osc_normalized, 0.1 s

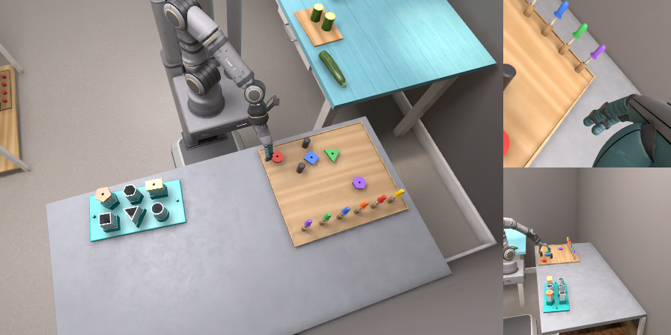R 358 134 957, 0 -1 -100, 100 -2 0, 77, tips 13 -5 104, 20 84 105, 5 84 105. Base. Camera 843 -128 1988, -38 17 -91, 33 94 4

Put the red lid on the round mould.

[0.001, 0.084, -0.105, 0.000, 0.000, 0.000, -0.89, 0.000, 0.000, 0.000, 0.000, 0.000, 0.000, 0.000, 0.000, 0.000, 0.000, 0.000, 0.000]
